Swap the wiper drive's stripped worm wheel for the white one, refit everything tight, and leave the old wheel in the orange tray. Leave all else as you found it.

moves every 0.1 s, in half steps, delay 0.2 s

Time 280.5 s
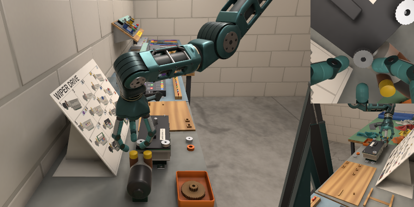C524 R484595396500600500521500402037t500471652i520512651m475514653e542526412

R478500534500420500500
R466500506500416500500
R472500482501436502500
R493500484501500502500
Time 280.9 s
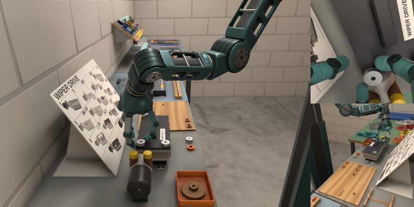C524 R483595401501600500574499433041t500471652i525514653m475514653e553539422

R510500493498558501500
R514500492498582501500
R506500489500586500500i497498499
R495500489500588500500
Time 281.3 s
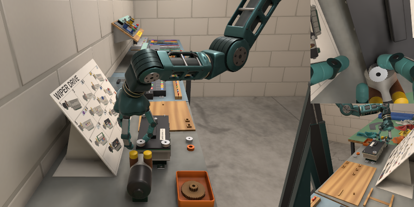C524 R483595400500600500562500422043t500471652i528516653m475514653e552537420

R488498492501586502500i494497498
R483498501503576501500i493496498
R480498509502566499500i492495498
R488496503i491495497
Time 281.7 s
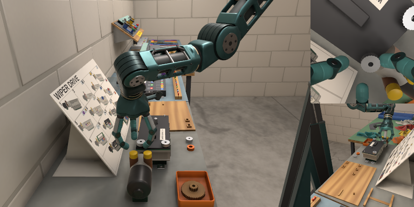C524 R483595398500600500507500400044t500471652i529517654m475514653e542527414

R503496481500480500500i491495497
R519500474500440500500i492495497
R532500493500434500500i498499500
R537498514500442500500i503502501
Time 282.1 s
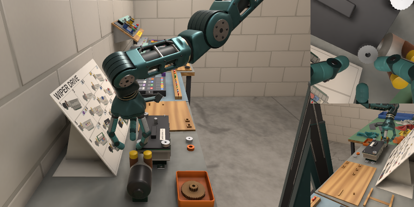C524 R481595396500600499501499400039t500471652i522513651m475514653e535519411

R524500529500440500500i504503502
R495500539500428500500
R474500529500420500500i502501501
R464500498500416500500
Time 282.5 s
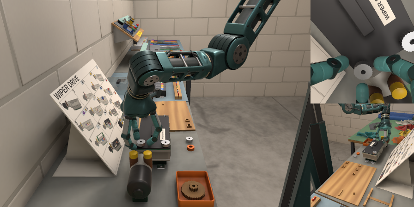C524 R487595399500600500546500411040t500471652i524514652m475514653e550535417

R476500480501446502500
R499500487501514502500
R513500494498564501500
R514500492498584501500
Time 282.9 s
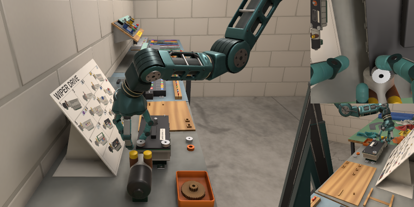C524 R482595400500600501580500440042t500471652i526515653m475514653e553539422

R503500488500588500500
R493500488500588500500i496498499
R486498493501582502500i494497498
R482498504503572501500i493496498
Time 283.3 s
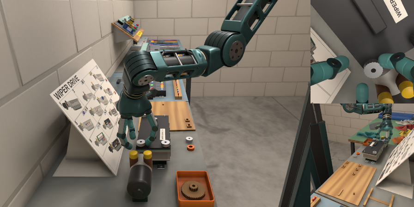C524 R484595399500600499525499403045t500471652i530517654m475514653e544530415

R481498511502566499500i492495497
R490496502500530500500i491495497
R506496478500472500500i491495497
R522500475502438499500i493496498
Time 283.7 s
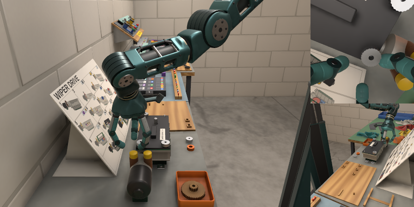C524 R481595399500600499485499401043t500471652i528516653m475514653e534519412

R533498494500436500500i497498499
R537500514500442500500i502501501
R528500518500456500500i504502502
R512500512500478500500
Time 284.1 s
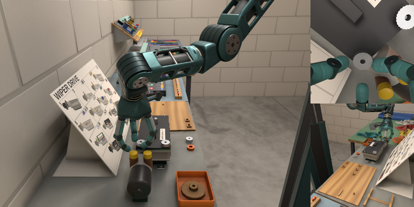C524 R486595396500600500530500404038t500471652i521512651m475514653e547532415

hold
Ri501501500
hold
hold
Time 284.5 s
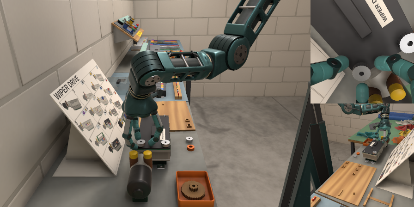C524 R488595398500600500539500408040t500471652i524514653m475514653e550536417

R488498518500466500500
R473498534500430500500
R468500516500416500500
R469500485499428503500
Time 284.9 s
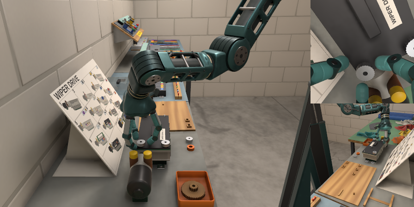C524 R486595400501600500554500416041t500471652i525514652m475514653e551537418

R487500481499486503500
R508502492500548500500
R515500494500580500500
R510500489500588500500
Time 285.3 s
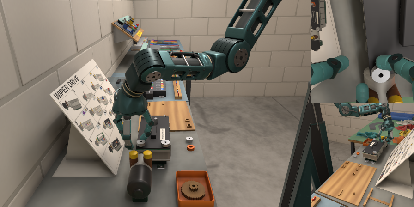C524 R482595400500600500576500434042t500471652i526515653m475514653e553539421

R499500487501588502500i496498499
R489500490501586502500i495497499
R482498499500576500500i494496499
R482498508500566500500i493496498
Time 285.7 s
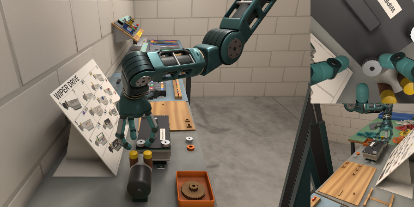C524 R484595398500600500524500403044t500471652i529517653m475514653e545531416

R484498509502552499500i492495498
R498498490502502499500i491495497
R512496473501450502500
R529500483501432502500i495497498
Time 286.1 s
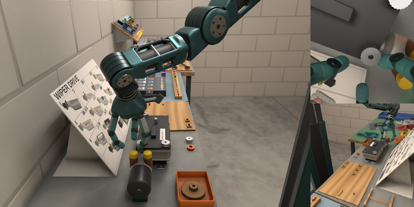C524 R481595397500600499488499401040t500471652i524514652m475514653e533516411

R536498506500438500500i501501501
R532500523500442500500i504502502
R507500536500432500500
R482500539500422500500i503502501
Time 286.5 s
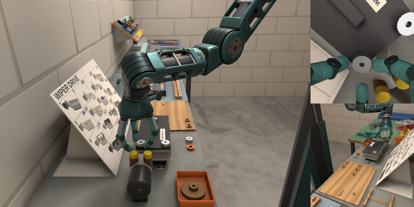C524 R487595397500600500535500406039t500471652i522513652m475514653e549534416

R466500513500418500500
R469500483500428500500
R487498481501486502500
R508500492501548502500
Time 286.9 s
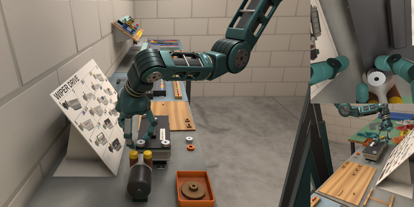C524 R483595401500600500577500436041t500471652i525514653m475514653e553539422

R515500494498580501500
R509498490498586501500i497498499
R499500487500588500500
R489500490502586499500i495497498
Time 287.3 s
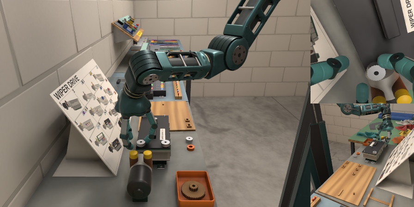C524 R484595400500600500552500415044t500471652i528516654m475514653e550536419

R482498499502576499500i493496498
R482498508500566500500i492495497
R484498509501552502500
R498496490501502502500i491495497
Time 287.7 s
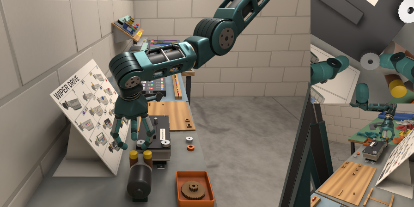C524 R482596398500600500498500400044t500471652i529517653m475514653e539524413

R514496472502450499500
R529500483502432499500
R534498507500438500500i501501501
R532500523500442500500i504502502
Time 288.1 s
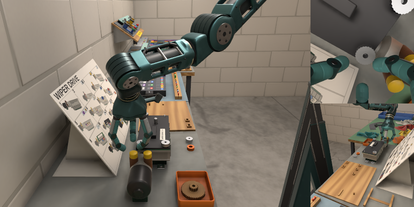C524 R482595395500600500508500400038t500471652i521512651m475514653e537521411

R507500536500432500500
R482500539500422500500i503502501
R469500514500418500500
R469500483500428500500
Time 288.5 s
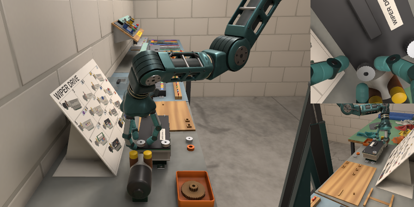C524 R486595400500600500554500416040t500471652i524514652m475514653e551537419

R487500481500486500500
R508500492500548500500
R515500494499580503500
R509500490499586503500i497498499
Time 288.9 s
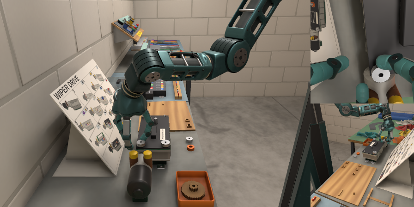C524 R482595400501600500570500429043t500471652i527516653m475514653e552537420

R499500487500588500500
R489498490500586500500i494497499
R482498499502576499500i493496498
R482498508502566499500i492495498
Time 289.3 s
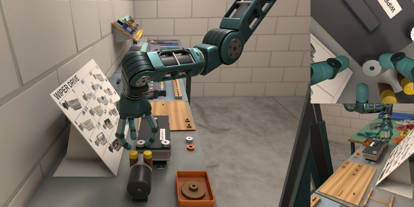C524 R483595398500600499517499401044t500471652i529517654m475514653e542528414

R484498509500552500500
R499498492501500502500i491495497
R515498474503450501500i492495497
R529500483502434499500
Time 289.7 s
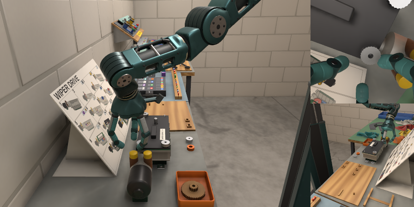C524 R480595398500600499484499401042t500471652i526515653m475514653e533517412

R535498504500438500500i500500501
R535500520500446500500i504502502
R521500517500468500500i505503502
hold
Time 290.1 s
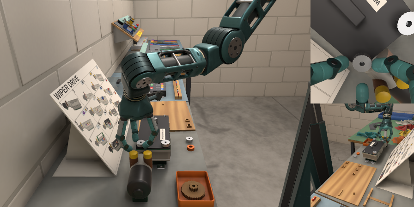C524 R487595397500600500534500406038t500471652i521512652m475514653e549534416

R498500501500498500500i502501500
hold
hold
hold
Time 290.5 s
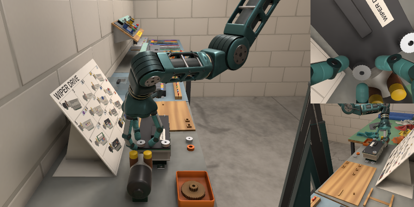C524 R488595398500600500539500408041t500471652i525514653m475514653e550535417

hold
hold
hold
R500500500
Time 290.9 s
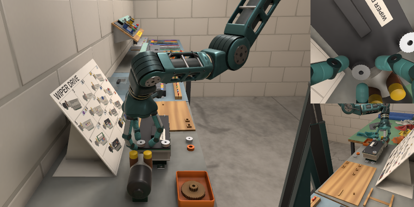C524 R488595398500600500539500408041t500471652i525514652m475514653e550535417

hold
hold
R489500520500466500500
R475500533500430500500
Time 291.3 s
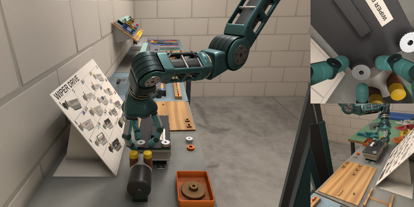C524 R488595398500600500539500408041t500471652i525514652m475514653e550536417

R467500515500416500500
R469498485498428501500
R488498483500486500500
R508500494501548502500
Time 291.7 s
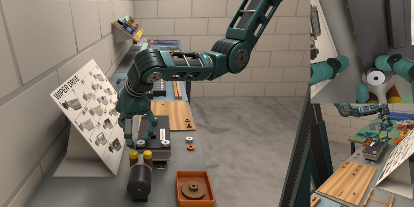C524 R483595401501600500577500436041t500471652i525514652m475514653e553539422

R513500494499580503500
R511500491500582500500
R519498487500552500500i497498499
R527498488501514502500i495497499
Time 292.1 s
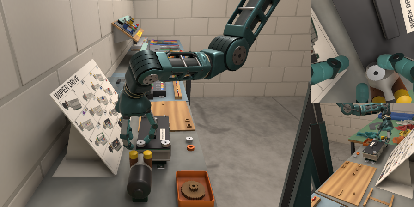C524 R484595400500600500553500415043t500471652i528516653m475514653e551537419

R521498497500462500500
R507496506499418498500i499500500
R499496507500398500500
R499500503500394500500
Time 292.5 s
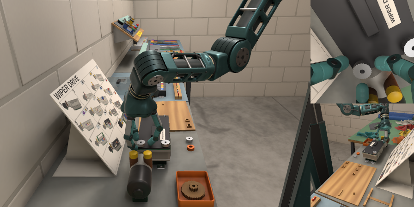C524 R488595398500600500558500419040t500471652i524514652m475514653e553537419

R500504500500394500500
R499506498501402502500
R498504501499438503500
hold
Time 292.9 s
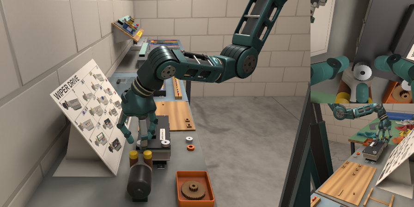C524 R487595398500600500600500491040t500471652i524514652m475514653e562545428

R501500502
R500500500500500500500
hold
hold
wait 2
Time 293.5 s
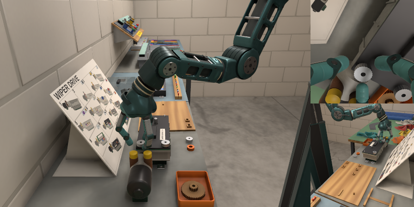C524 R487595398500600500600500501040t500471652i524514652m475514653e563546429

Rt500505500i496498500m505497500
hold
Rt500505500i496498500m505497500
Rt500505500i496498500m505497500
Rt500505500i496498500m505497500
Rt500505500i496498500m505497500
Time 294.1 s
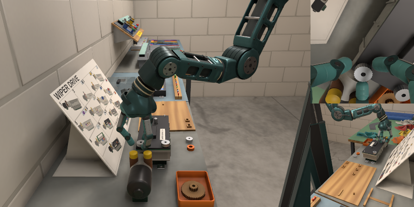C524 R487595398500600500600500501031t500476652i521512652m479512653e563546429

Rt500505500i496498500m501500499
Rt500505500i499500500
Rt500501499i498499499m504498498
Rt500510494i485492492m518490491
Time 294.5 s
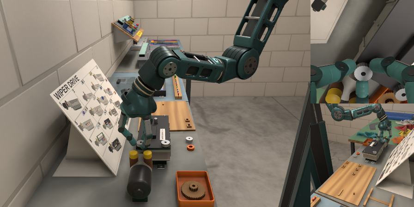C524 R487595398500600500600500501023t500482653i517510653m482510654e563546429

Rt500520488i473485482m530483481
Rt500520489i473485482m530483481
R501498502500526500500t500518490i476486484m527484482
R503498501499570498500t500518490m528484482
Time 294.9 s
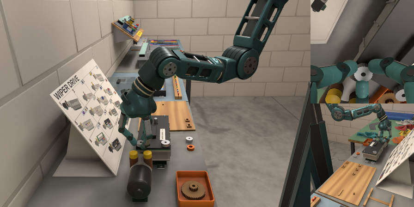C524 R487595398500600500600500501019t500484651i516509652m483510652e563546429

R503500501502602499500t500519490i475486484m529483481
R503500501502614499500t500520489i473485482m531482479
R503498501502616499500t500523487i470484479m533481476
R500498500502616499500t500524485i469483476m535480473
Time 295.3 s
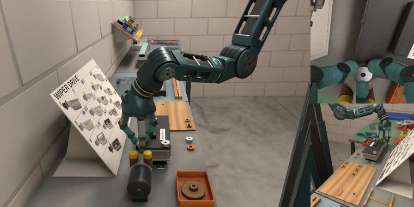C524 R487596399500600499591499459018t500485651i515509652m483510652e560543425

R500498500503590501500t500525485i468483476m536479473
R498498501501544502500t500524485i468483476
R498498501500512500500
Ri468483475m536480473
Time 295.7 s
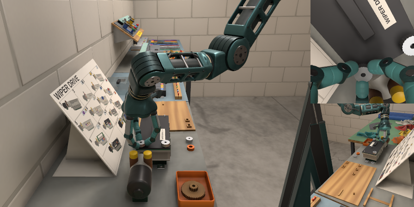C524 R488596399500600500532500405018t500485651i515509651m483510652e550535417

Ri468483476
Ri468483476
Rt500518490i475487484m529484482
Rt500506497i491495495m511494495
Rt500499500i501500500m500500501
Rt500499500m499500500
Rt500499500i501500500m499501500
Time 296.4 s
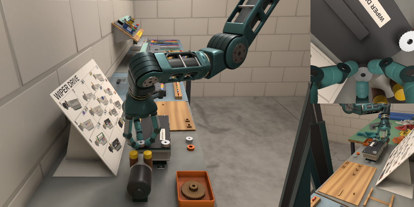C524 R488595399500600500531500405020t500484651i516509652m482511653e549535417

Rt500498500i501500499m499501499
Rt500494500i504502499m496502499
Rt500490501i508504500m493504499
Rt500491501i508505500m495503499
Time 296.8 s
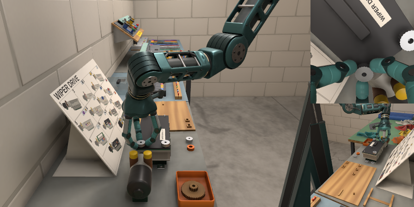C524 R488595399500600500530500405025t500482651i518510652m480512653e549534417

Ri505503501
R501496502i501501500
R507476506500496500500t500499500
R515458513500488500500
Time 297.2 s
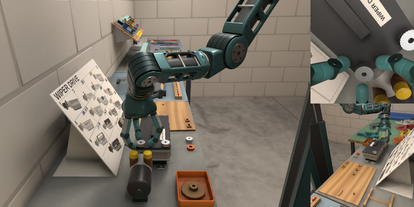C524 R488595399500600500530500405041t500472652i526515652m475515652e549534417

R538468536500468500500
R562488560500448500500
R577500575500438500500
R580500576500436500500
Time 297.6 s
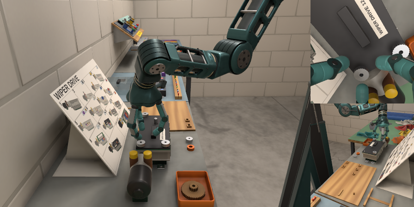C524 R493589404500600500546500411041t500472652i525515652m475515652e555539421

R577500575500436500500
R576500574500434500500
R573502573500434500500
R573504573502436499500
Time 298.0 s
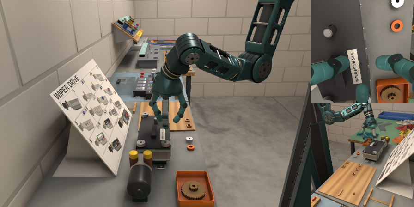C524 R510589420500600500581500442041t500472652i525515652m475515652e577551436

R572522569502440499500
R564546561500446500500
R541572539500466500500
R516588517500484500500
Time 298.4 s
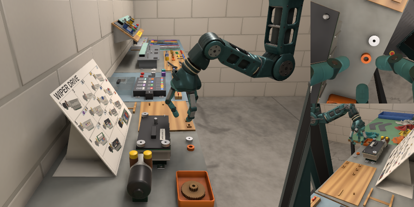C524 R526592435500600500599500485041t500472652i525515652m475515652e602553447

R502578504
R498556501
R500528500
hold
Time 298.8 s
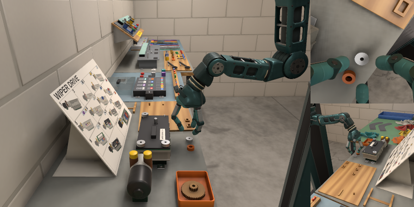C524 R529610439500600500600500496041t500472652i525515652m475515652e612552448

hold
hold
hold
hold
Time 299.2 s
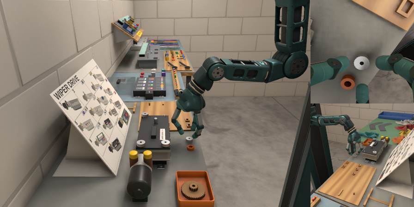C524 R530611439500600500600500496041t500472652i525515652m475515652e612552448

R497502499
hold
hold
hold
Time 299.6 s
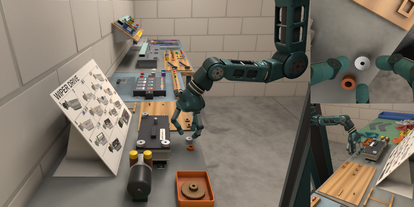C524 R529611439500600500600500496041t500472652i525515652m475515652e612552448

R497516499
R496530500
R496532502
R499526503
R500514500
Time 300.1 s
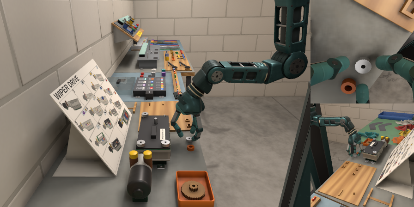C524 R529614439500600500600500496041t500472652i525515652m475515652e611552448

R500504500
hold
hold
hold
